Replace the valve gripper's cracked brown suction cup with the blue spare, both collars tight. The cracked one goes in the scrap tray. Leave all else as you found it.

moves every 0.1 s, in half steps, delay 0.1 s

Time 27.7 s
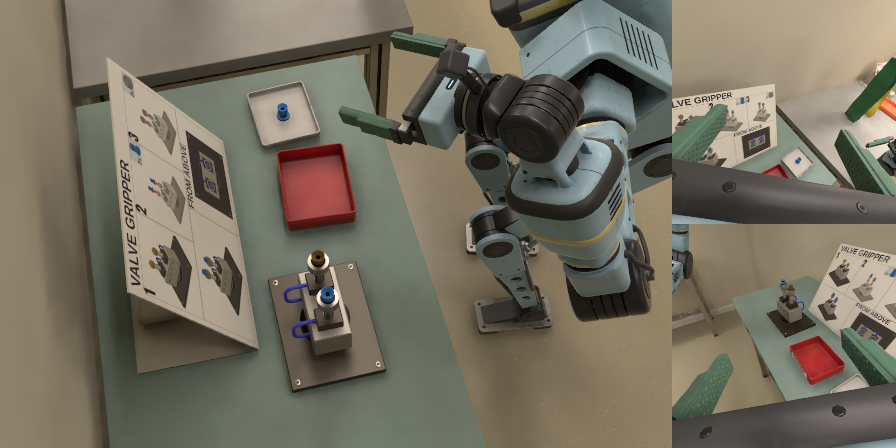C559 R521749515480530407402487516110e522797609 L509702422420530552552489585110e587754382

hold
B500502503
B500508513
B500516525
B500523536
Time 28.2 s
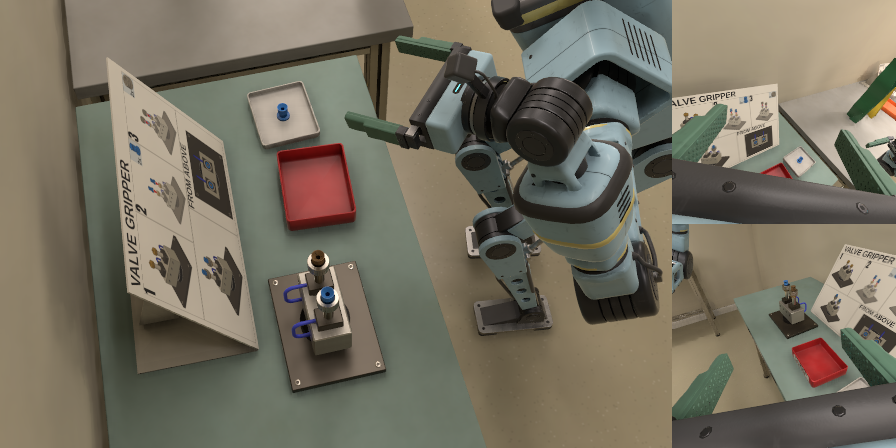C559 R522749512483530406402487514110e521797606 L512701419419530550549489586110e589754380

B500528543
B500531549
B500532550
B500531549
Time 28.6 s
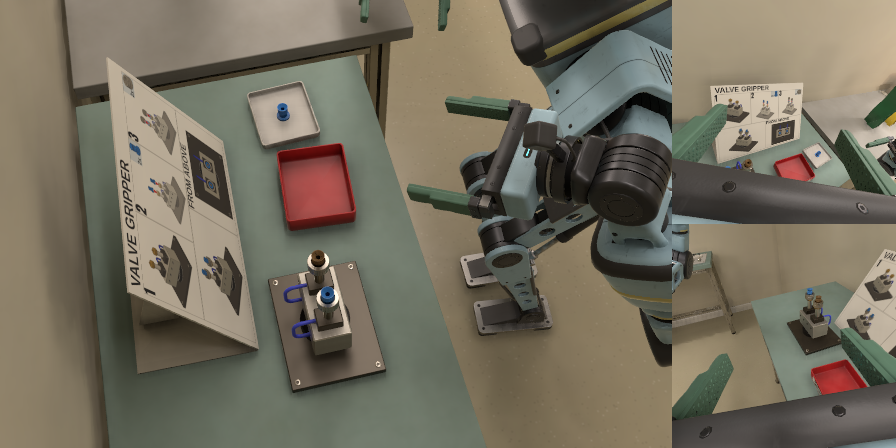C559 R525749487496530405401487501110e512797583 L528702393413530539537489592110e608754367

B500527544
B500522536
B500516525
B500508512
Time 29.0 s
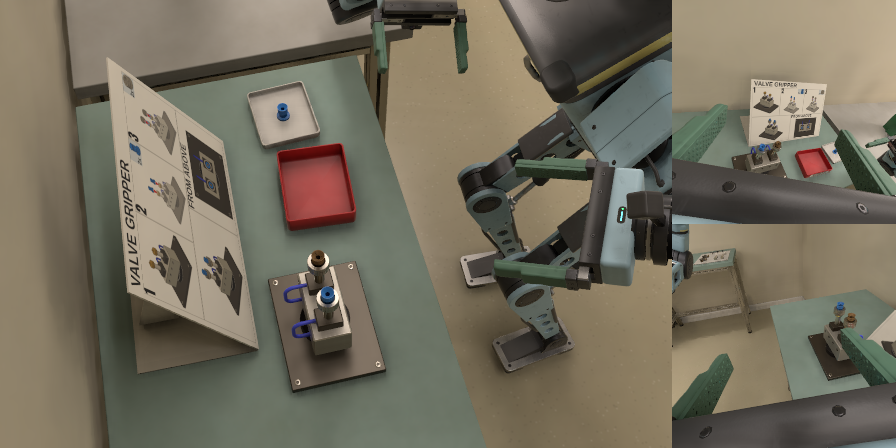C559 R531749466506530405401487489110e506797557 L545702374409529529527489596110e630754356

hold
hold
R496502502 L491510509496504500500 B500500500
R496504495502502499495 L482524513490510498492
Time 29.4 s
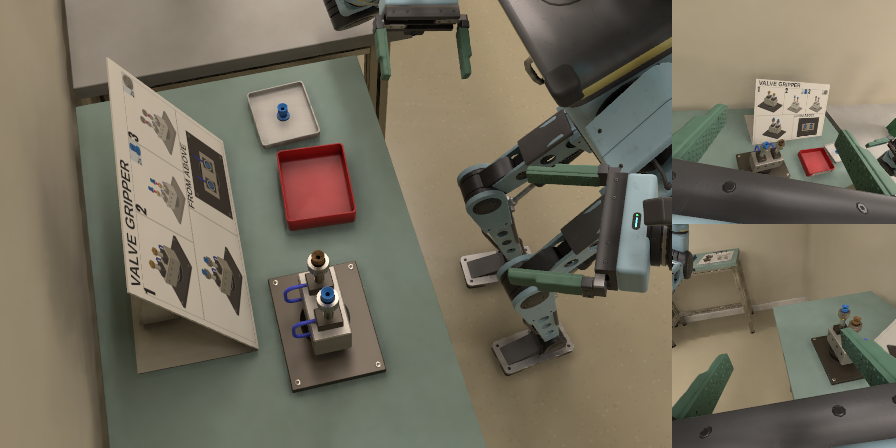C559 R532749464508530405402487487110e506797553 L548702371408530527525489596110e634754354

R491506491504504498500 L466542522483520497500
R487506491503506496491 L454556535474528497484
R483508492503508496500 L445566543467536496500
R481510491505508496493 L443570544464542495494
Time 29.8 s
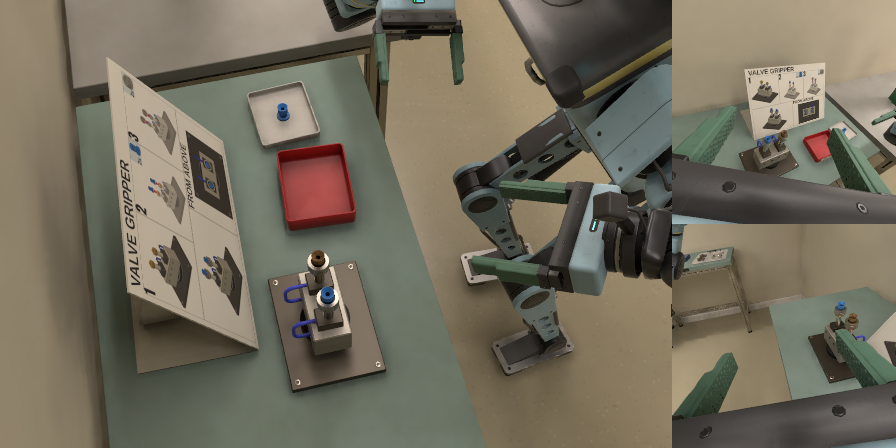C559 R530750461506532405401489490100e506797552 L540712377415537537541503591093e634753354

R479512488505510496500 L447570542463546497500
R475514485506510495491 L448570540460548499493e497384526
R468516484506512495500 L448568540461550501500e467392524
R465518481508514494500 L450566539461552501500e441416516
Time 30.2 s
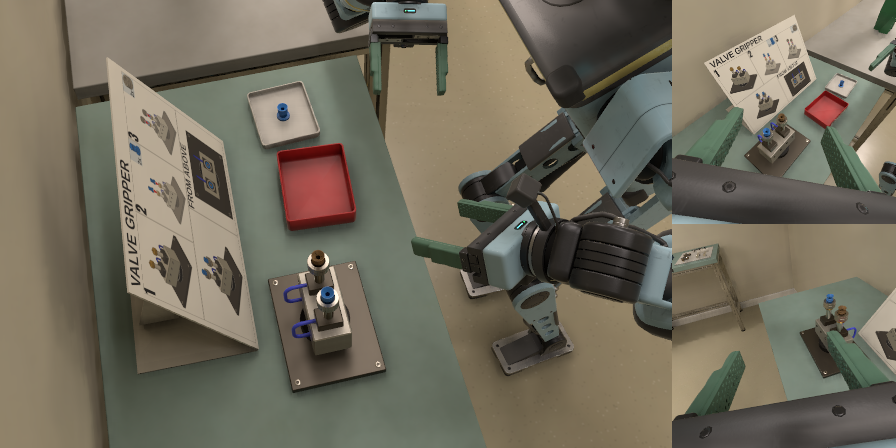C559 R525753458500536407400493497084e506796551 L529728386432552551569525567080e639731359

R462520480508516494490 L451564536459552502494
R460520477508518494500 L454564533459552502500
R460520477511520495490 L455562532460554503495
R459520477511520495500 L457560531458554504500
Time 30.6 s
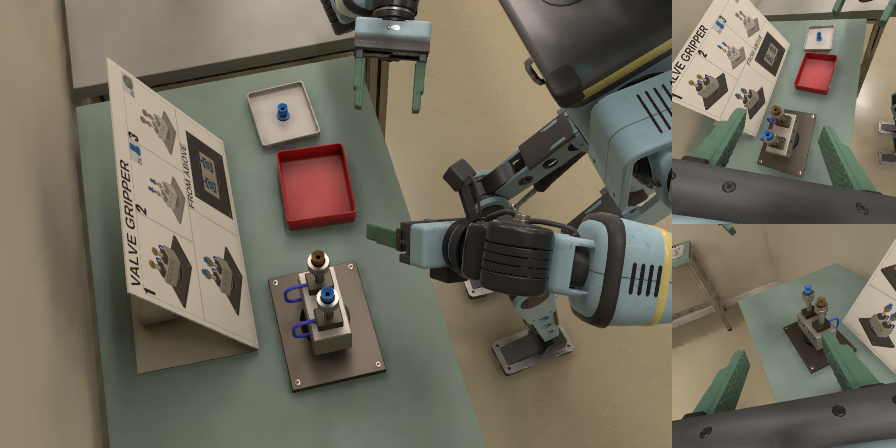C559 R516757454490542410400497510067e505796549 L518742394453568557588540525069e623716362

R459522479511518495491 L458560528457554502495
R460522481509518496500 L458558528458552500500
R463518482509516496493 L459558526458552500494
R467516482507516497500 L460556523458552500500
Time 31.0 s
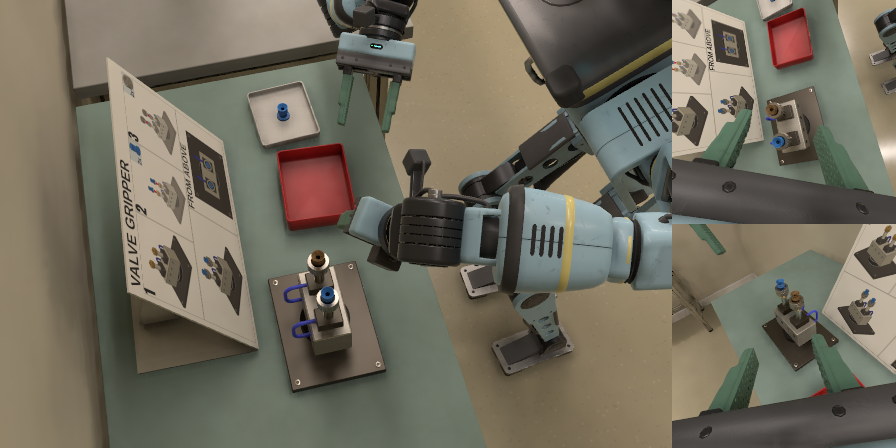C559 R507762449480549415403500523049e504793546 L509755400474584548588541475058e603708368

R473514484505514497495 L459556521457552498495e411496535
R476514487505512497500 L457556522454550495500e408516530
R480512490505510497496 L460552519457546494495e413526527
R485508492504508498500 L465544514464540493500e426528526
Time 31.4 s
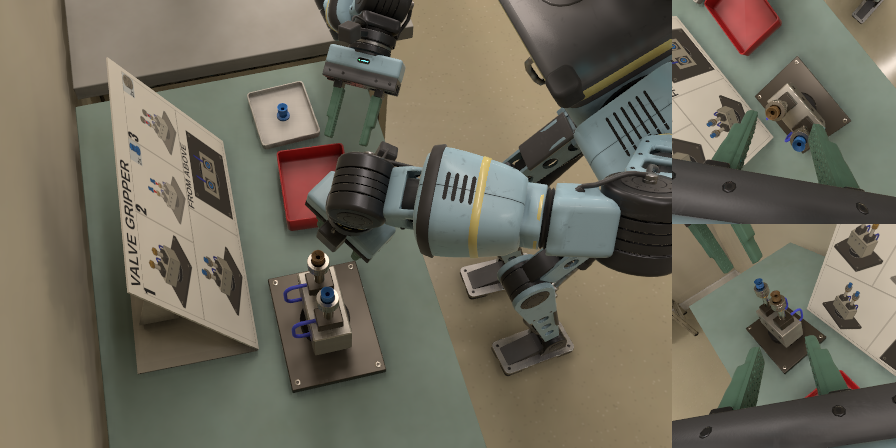C559 R502765446473554420405500533039e504792542 L500767405491597524570523432048e583708375

R489504494503506501500 L468540513466534494500e432544516
R492504497503504501500 L475532512471528496500e441564501
R492504497 L481524507480520496500e452576492
L490512502490510498500e472552493
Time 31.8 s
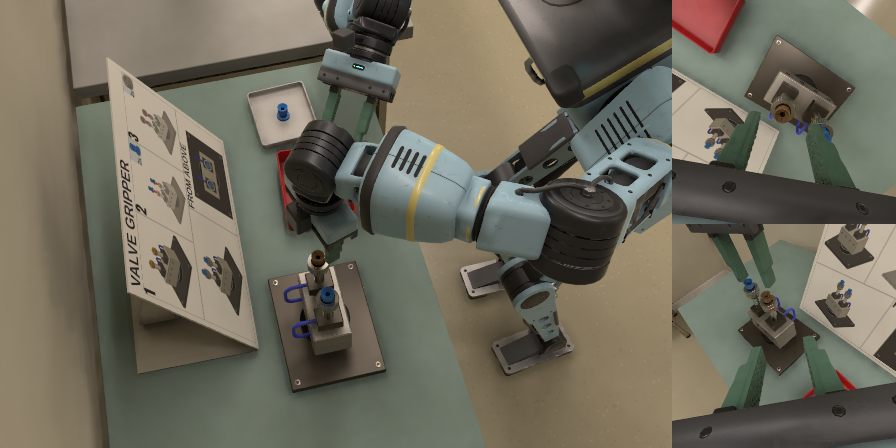C559 R499766445470556423407500537039e504791541 L494775408499600503551503414048e568718379

L497504499496502500497e492518497
L500498500
hold
hold
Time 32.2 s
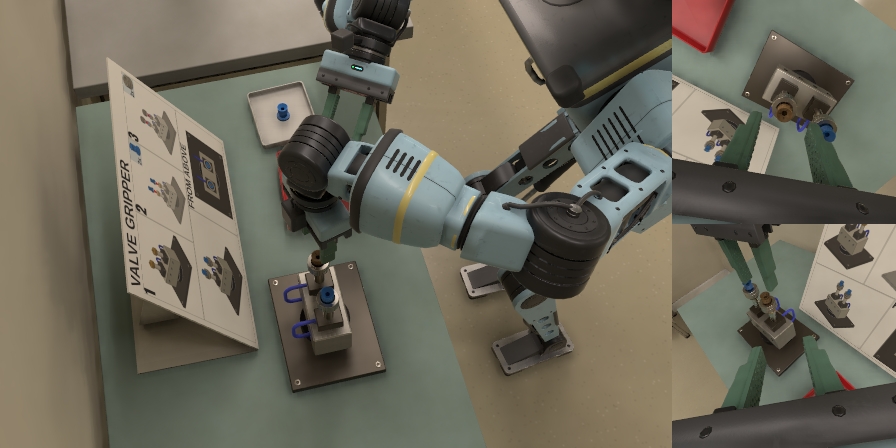C559 R499766445470556423407500536039e504791541 L493776408500600499549500413045e564724378

hold
hold
L500512500
L500528500
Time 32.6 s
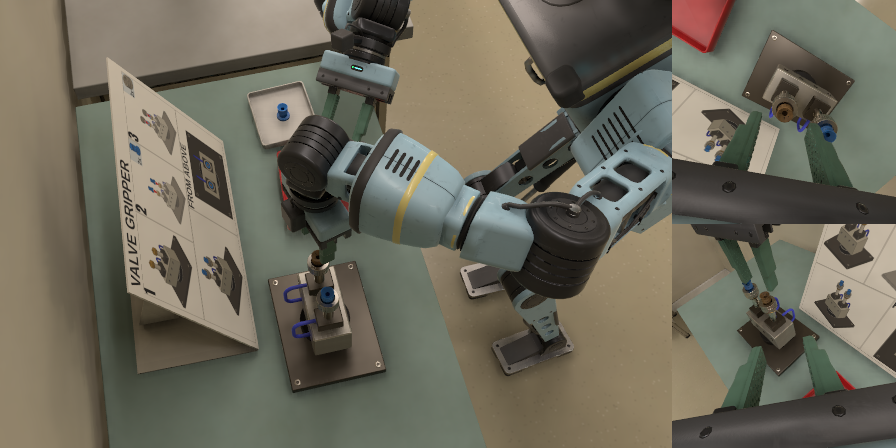C559 R499767445470556423407500536039e504791541 L493776408500600500549500413045e564724378

L499546498
L499556498
L499556498
L498546501
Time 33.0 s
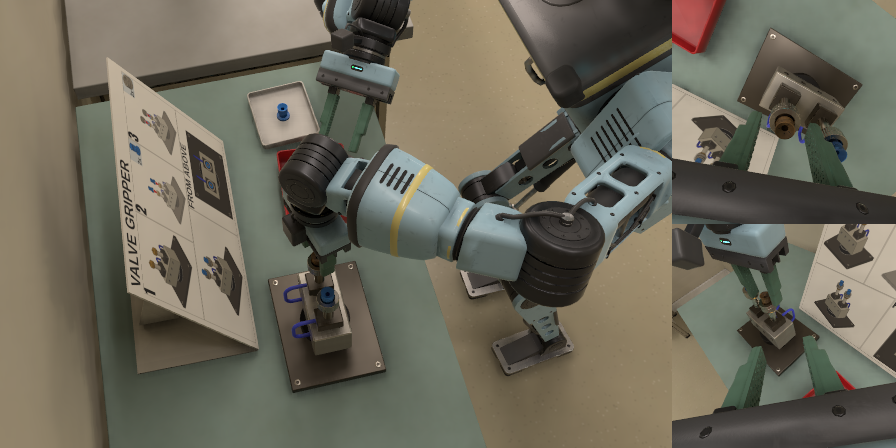C559 R499767445470556423407500536039e504791541 L493786408500600500549500413045e564727377

L500536500e497524493
L500526500e499518494
hold
L500502500
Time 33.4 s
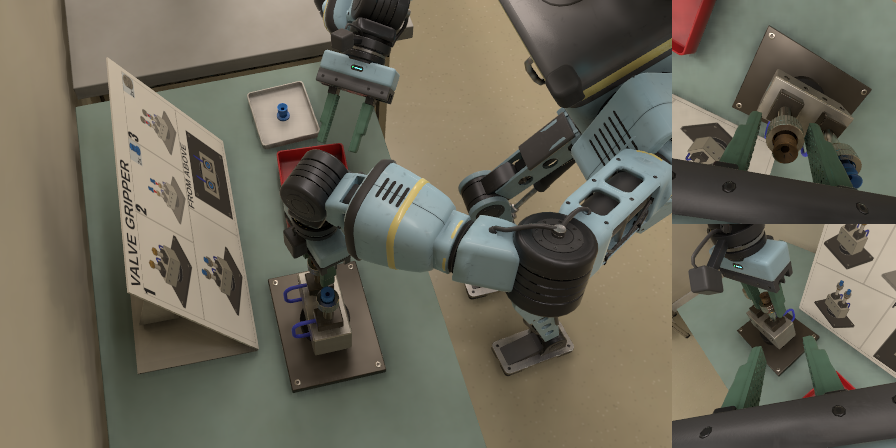C559 R499767445470556423407500536039e504791541 L493793408500600500549500413045e563731376

L500500500
L500500500502500499460
L500500500502500499460
L500500500500500500463
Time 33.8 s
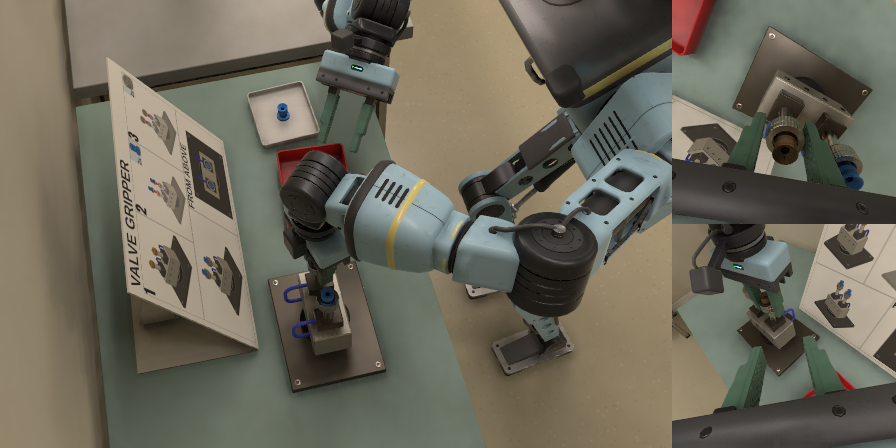C559 R499767445470556423407500536039e504791541 L493793407501600500549500413032e563731376

hold
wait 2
L498500501501450502500
L498500501501400502500
L498500501501382502500e502488504
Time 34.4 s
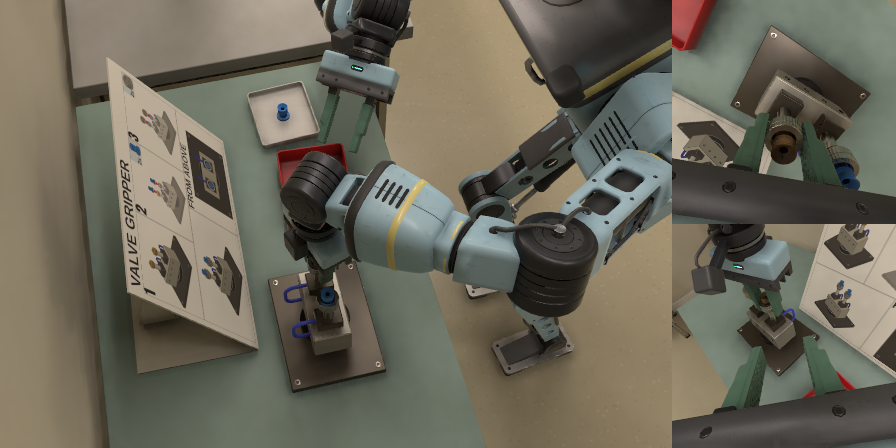C559 R499767445470556423407500536039e504791541 L493793407500600500561500421031e563731376

L498500501503382501500
L499500503503384501500
L499500503503384501500e499494503
L499500503503386501500e499504498
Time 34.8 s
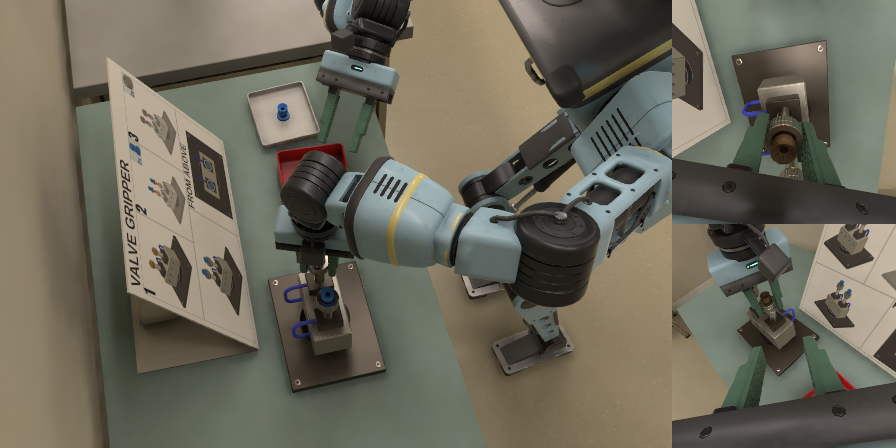C559 R499767445470556423407500536039e504791541 L493793407500600500600500496031e563727377

L498500501501386502500e501504497
R500500500 L498500501501386502500e504498498
L499500503503386501500e504498498
L499500503501388502500e502500499
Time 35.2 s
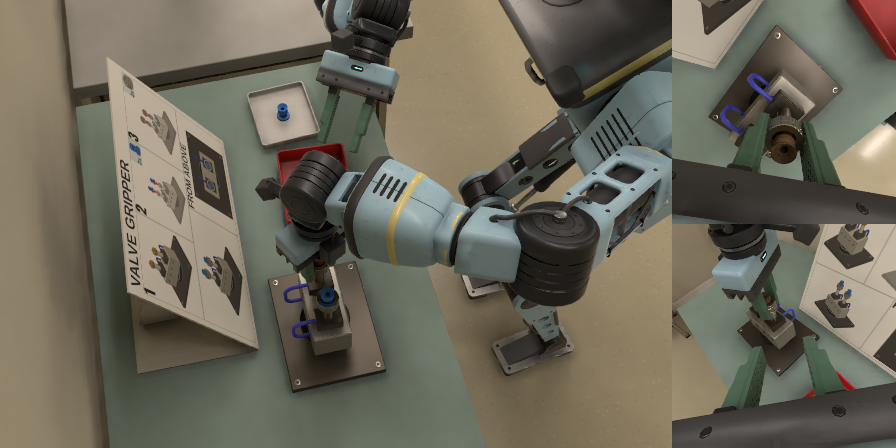C559 R499766445470556423407500536039e504791541 L493793407501600500568500573031e563727377

L499500503501388502500e501504497
L499500503503386501500e499504498
L499500503503386501500e502498499
L499500503501386502500e502498499
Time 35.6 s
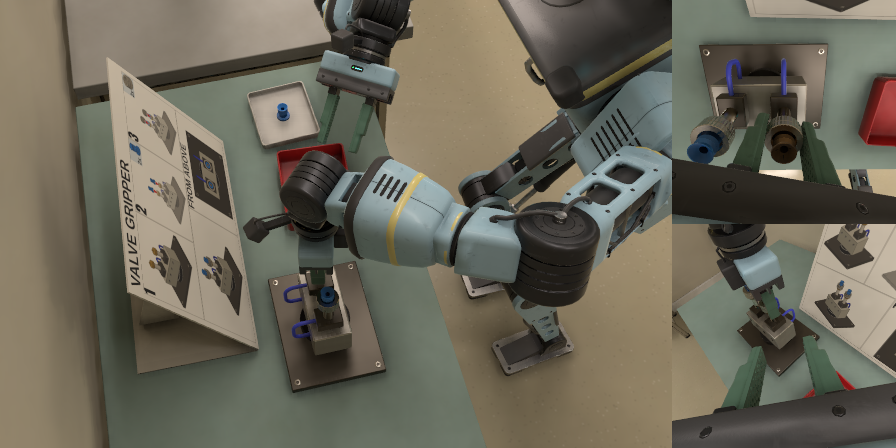C559 R499767445470556423407500536039e504791541 L493793407501600500501500600031e563728377

L499500503503388501500e501502497
L499500503503386501500e501504497
L499500503503386501500e500500500
L499500503503388501500e502498499
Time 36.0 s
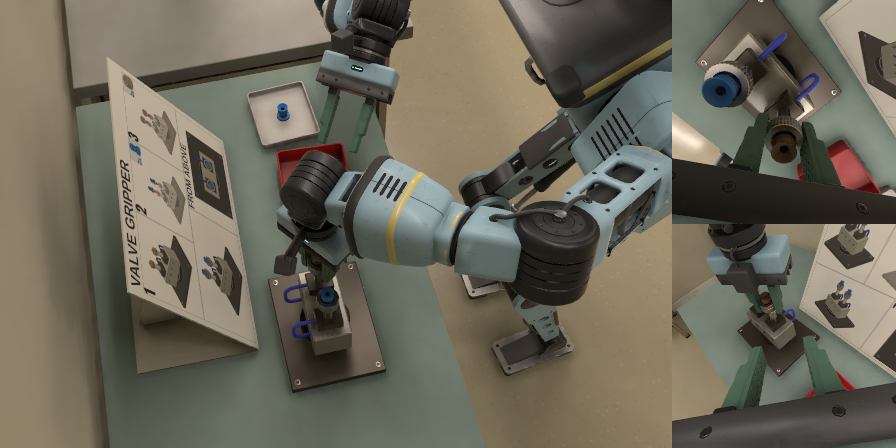C559 R499767445470556423407500536039e504791541 L493793407501600500418501557031e563727377

L499500503501388502500e503502496
L499500503501386502500e503504496
L499500503502386504500e503502496
L499500503502398504500e503502496
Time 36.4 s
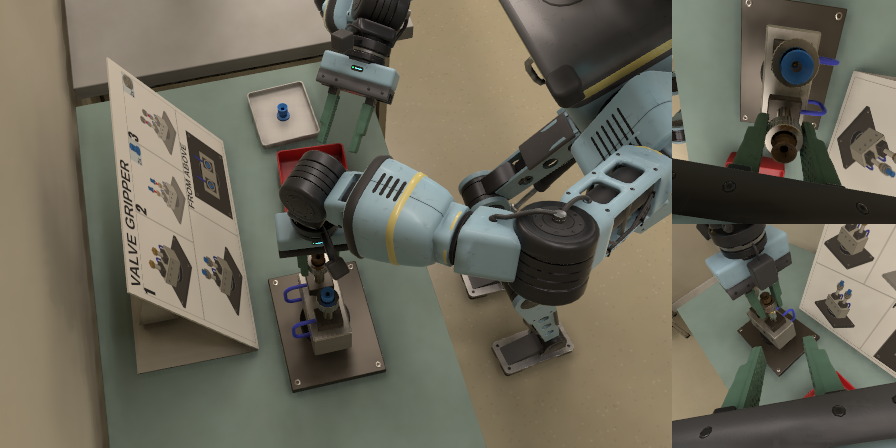C559 R499767445470556423407500536039e504791541 L493793407501600500403501476031e563727377

L499500503501438502500
hold
L499500503501498502500
hold
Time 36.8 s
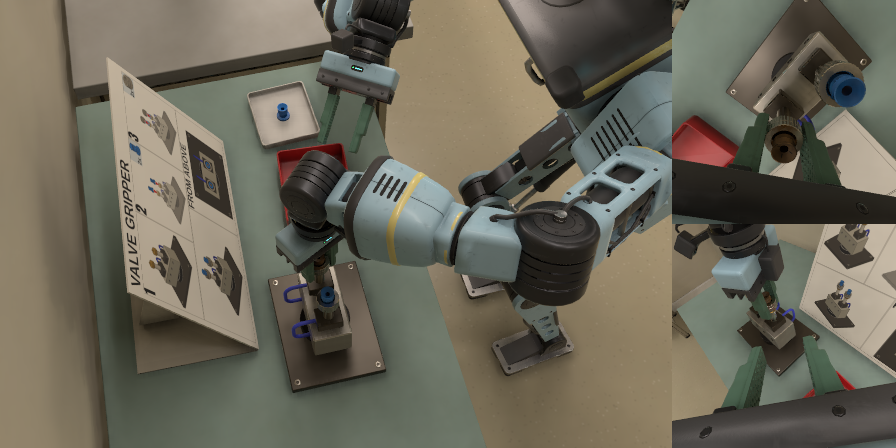C559 R499767445470556423407500536039e504791541 L493793407501600500425500433031e563727377

L499500503501500502515
L499500503501500502511
hold
hold
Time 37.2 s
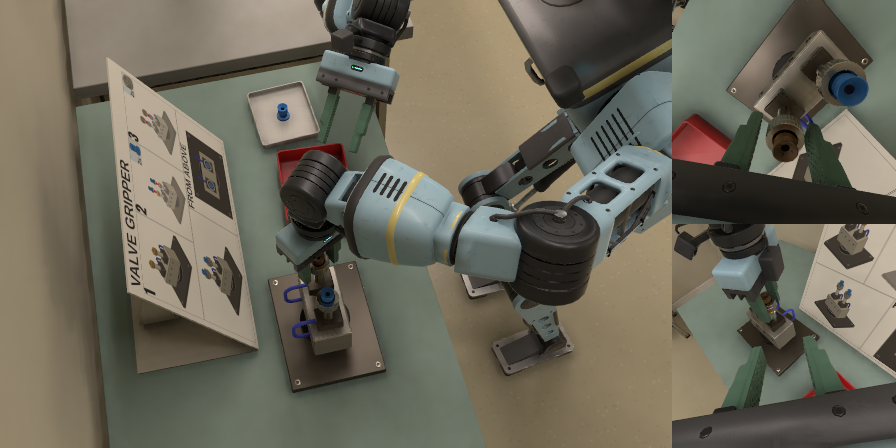C559 R499767445470556423407500536039e504791541 L493793408500600500426500433042e563727377

L499500498500512500500
L499500498500556500500
L500500500498598501500e499514494
L500500500498616501500
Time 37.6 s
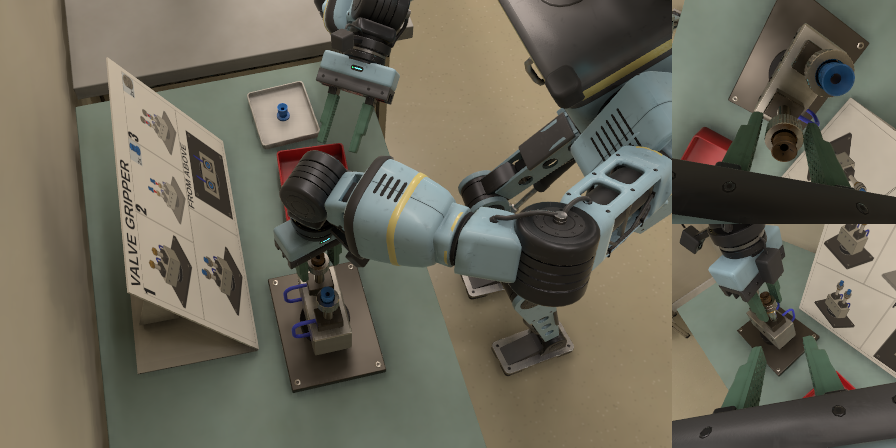C559 R499767445470556423407500536039e504791541 L493793408500600500410500457042e563728377

L500502500500618500500e499516494
L500500500500618500500
L502500499498618501500e501516493
L500500500498620501500
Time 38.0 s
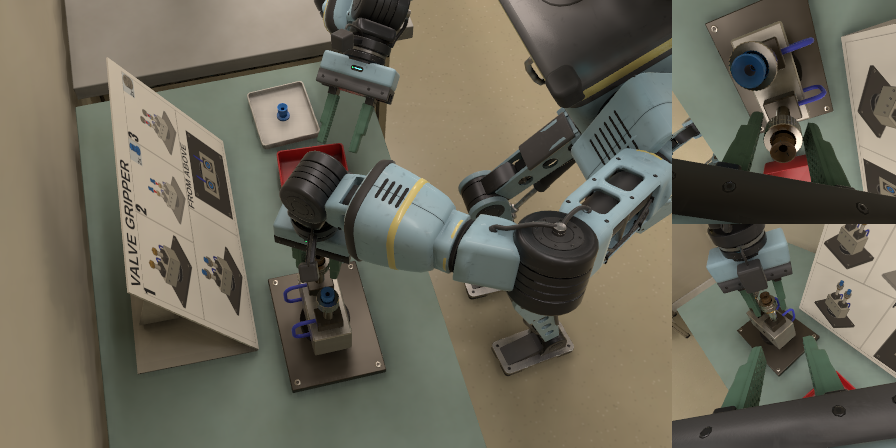C559 R499767445470556423407500536039e504791541 L493793408500600500410500543042e563731376

L500502500498620501500e498514496
L500500500498618501500
L500500500498618501500e498514496
L500498500498618501500
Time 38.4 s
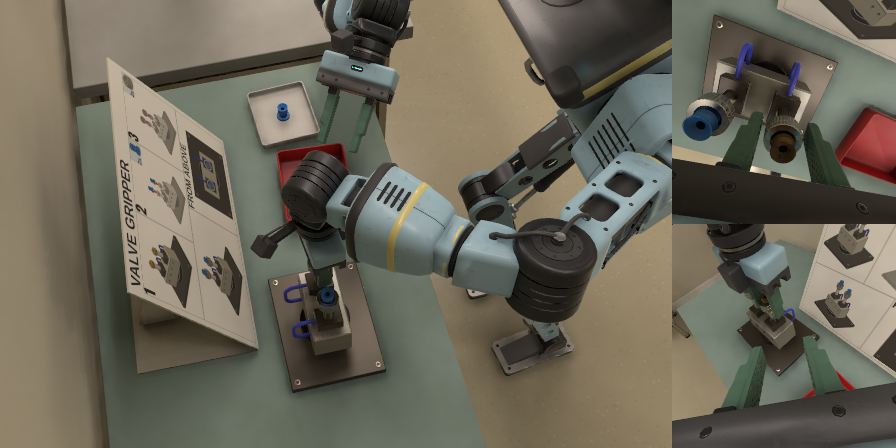C559 R499767445470556423407500536039e504791541 L493793408500600500477500597042e563734375

L500502500499618498500e499510498
L499500498499620498500
L500500500500620500500e498516496
L500500500498618501500
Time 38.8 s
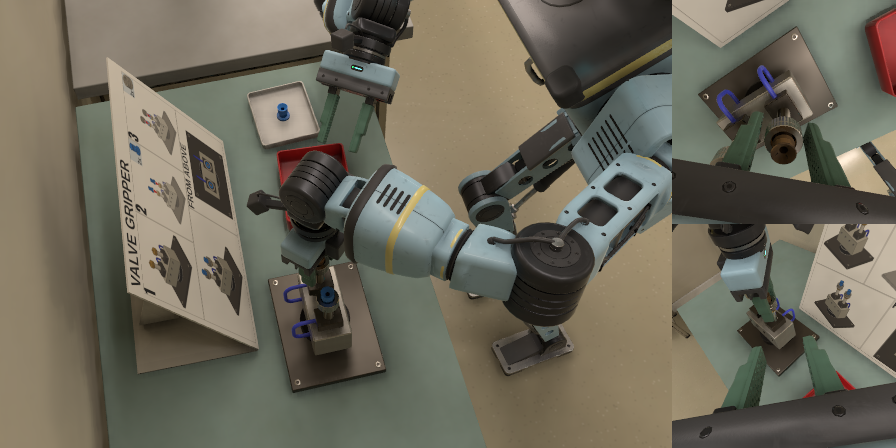C559 R499767445470556423407500536039e504791541 L493793408500600500562500579042e563736374

L502502499498618501500e497508499
L500500500500618500500
L500500500500620500500e497510499
L500500500498620501500
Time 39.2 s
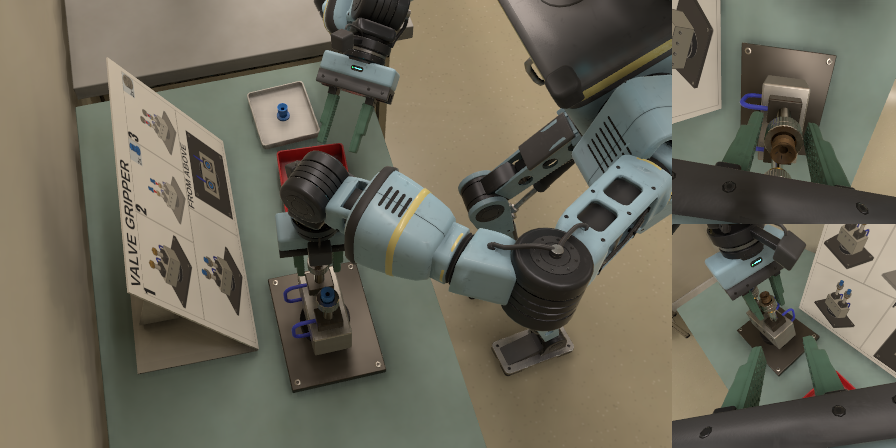C559 R499767445470556423407500536039e504791541 L493793408500600500600500501042e563738374

L500500500498618501500e497510499
L500500500500616500500
L500502500500608500460e497510499
L500500500498566501460
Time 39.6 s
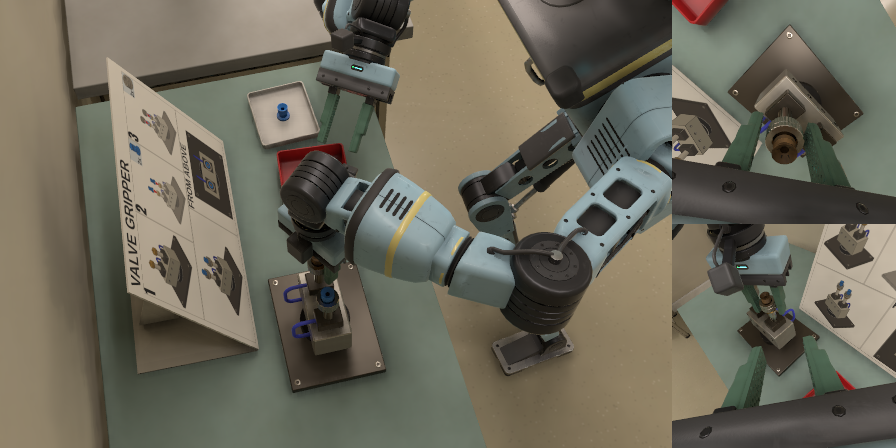C559 R499767445470556423407500536039e504791541 L493793408500600501565500424041e563740373

L500500500498524501466
L498500501500504500500
L498500501500492500500
L498500501500450500500e500502500
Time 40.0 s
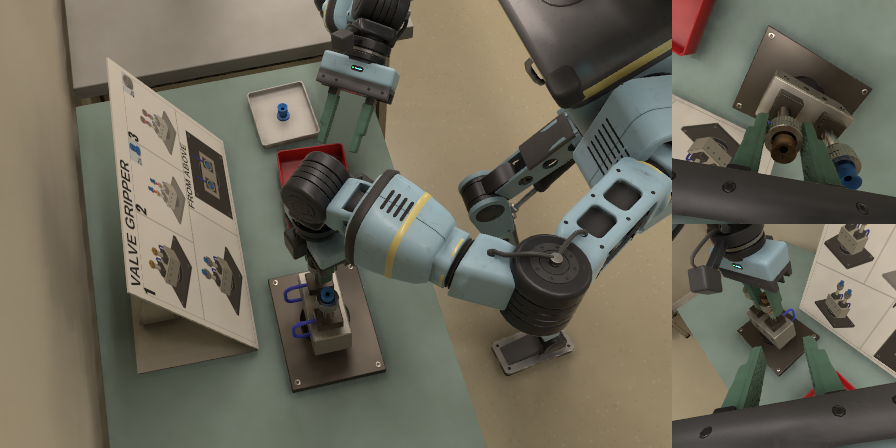C559 R499767445470556423407500536039e504791541 L493793408500600500549500413032e563740373

L498500501502404499500
L498500501502384499500e499492503
L498500501502380499500
L498500501502380499500e503490501
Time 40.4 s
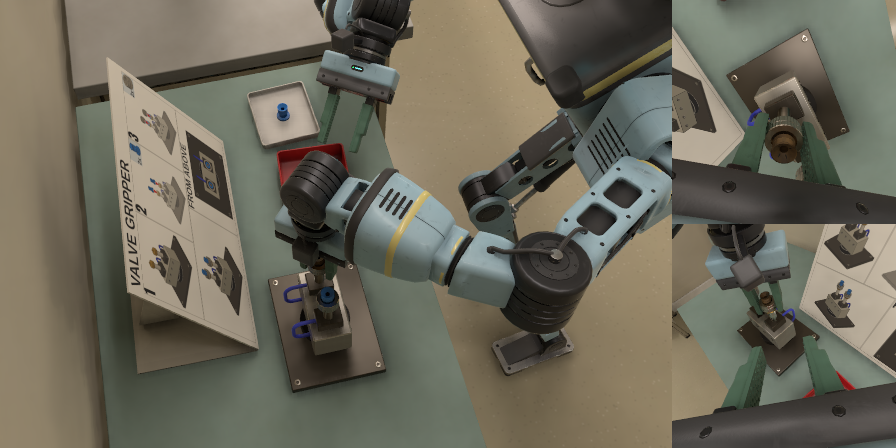C559 R499767445470556423407500536039e504791541 L493793407500600500593500464032e562739374

L498500501501380502500e502496499
L498500501501380502500
L498500501502380499500e501492502
L498500501503382501500
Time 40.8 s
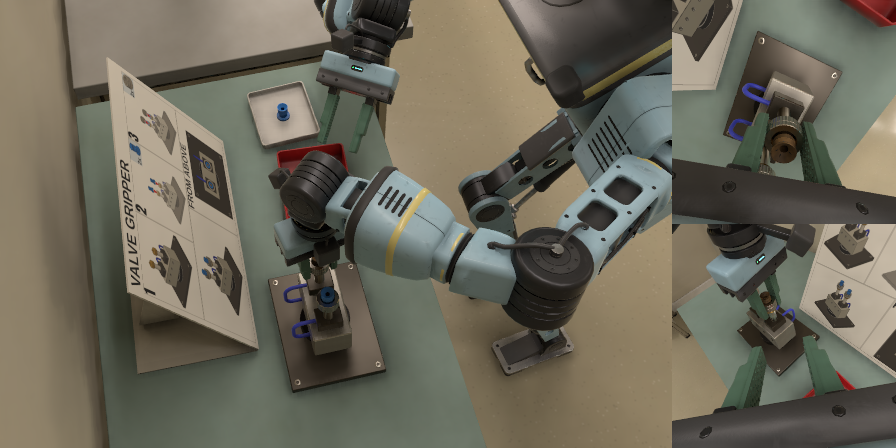C559 R499767445470556423407500536039e504791541 L493793407500600500586500551032e563737374

L498500501501382502500e501490502
L498500501500380500500
L498500501502380499500e499494503
L499500503502380499500
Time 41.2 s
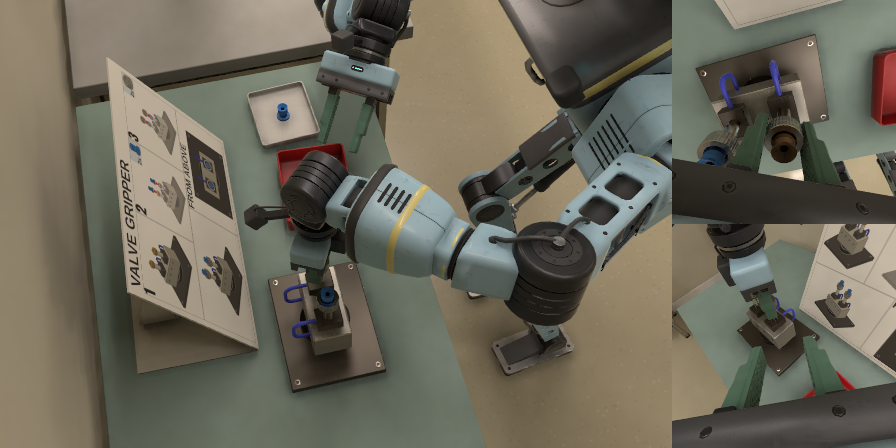C559 R499767445470556423407500536039e504791541 L493793407500600500514500599032e563735374

L499500503502382499500e503492501
L499500503502382499500
L499500503503380501500e502486504
L499500503503380501500
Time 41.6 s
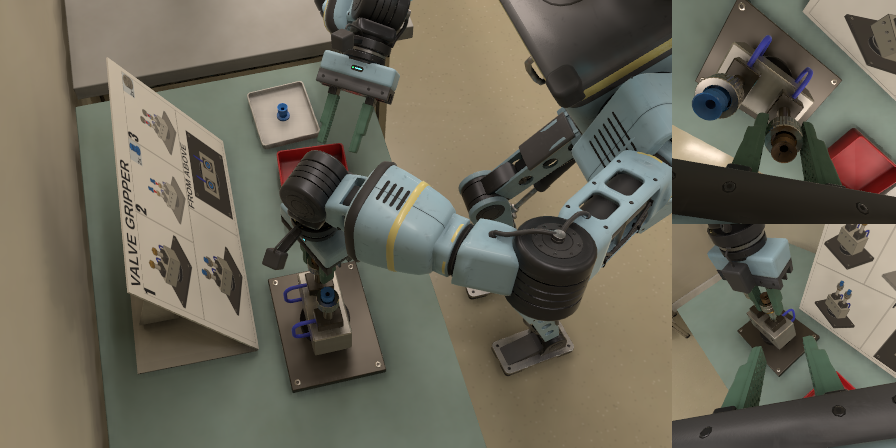C559 R499767445470556423407500536039e504791541 L493793407500600500431500573032e563733375

L499500503503382501500e500488504
L499500503503382501500e501492502
L499500503503380501500
L499500503503380501500e500488504
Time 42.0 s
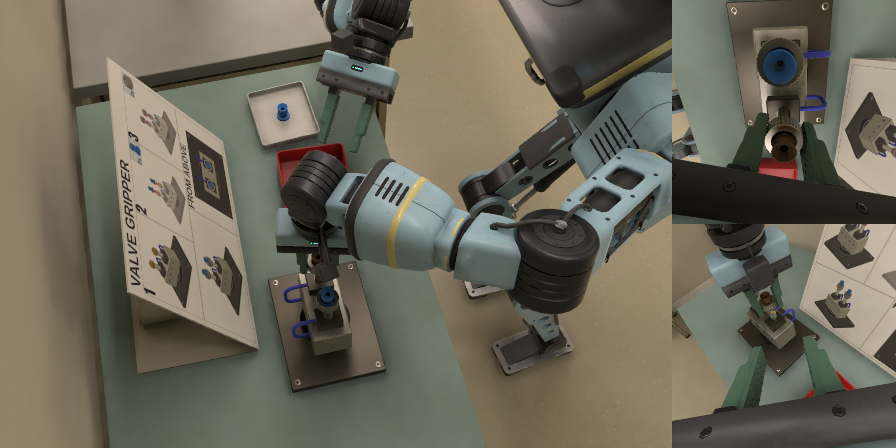C559 R499766445470556423407500536039e504791541 L493793407500600500400500492032e563730376

L499500503502390499500
L499500503500430500500
hold
hold
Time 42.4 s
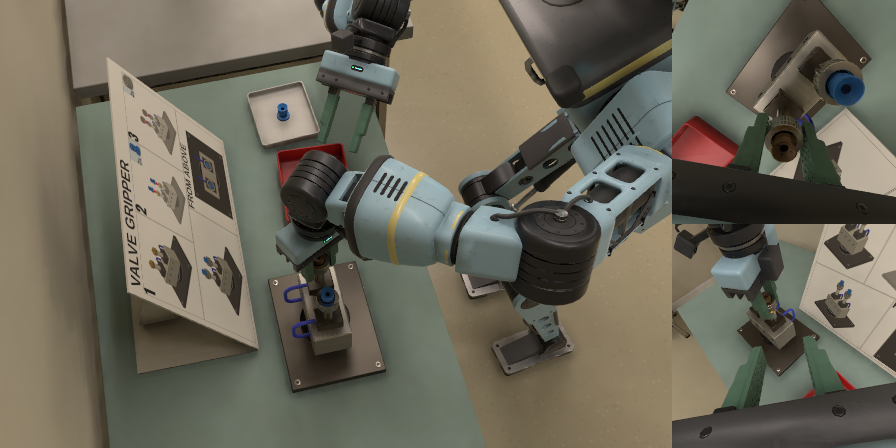C559 R499767445470556423407500536039e504791541 L493793407500600500425500434031e563727377

L499500503501500502500
hold
hold
L499500503500502500514
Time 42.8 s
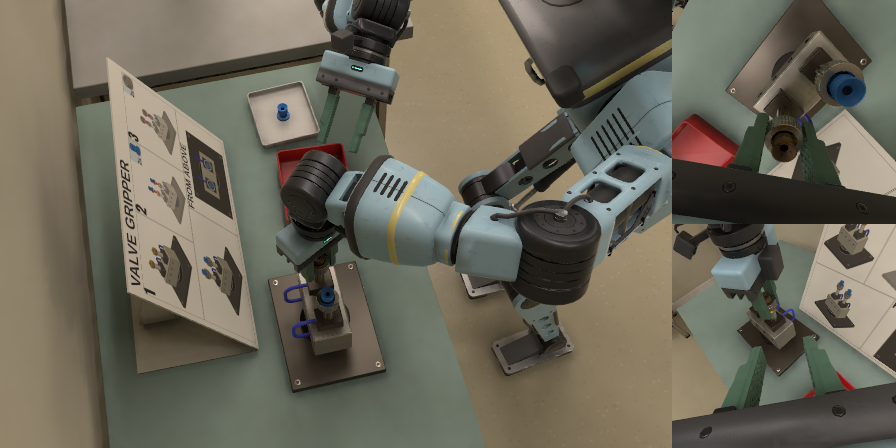C559 R499767445470556423407500536039e504791541 L493793407500600500426500433031e563727377

L499500503500502500510
hold
hold
L499500498501508502500
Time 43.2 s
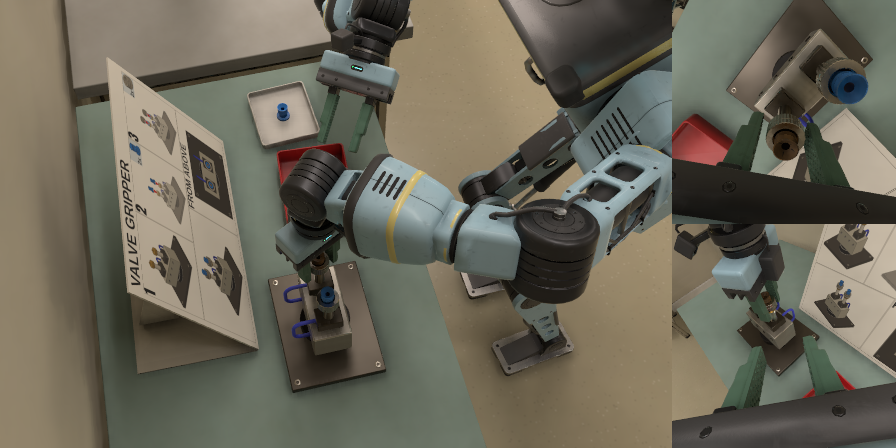C559 R499767445470556423407500536039e504791541 L493793408500600500425500434041e563727377

L499500498500550500500e502510495
L500500500500594500500
L500500500498614501500e500520491
L502500499498620501500
